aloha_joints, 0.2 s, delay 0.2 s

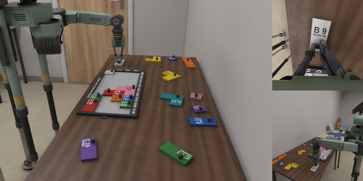R joints -110 101 89 114 80 87 -103, 501 353 34, 0 0 -100, 99 16 0, 12. Torso joints 547. Base. Camera 764 -1048 517, -9 89 -44, 99 11 1
[-1.915, 1.755, 1.546, 1.990, 1.392, 1.517, -1.799, 0.10, 0.547, 0.000, 0.000, 0.000]

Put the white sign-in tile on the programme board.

[-1.916, 1.759, 1.541, 1.989, 1.386, 1.521, -1.798, 0.00, 0.547, 0.000, 0.000, 0.000]
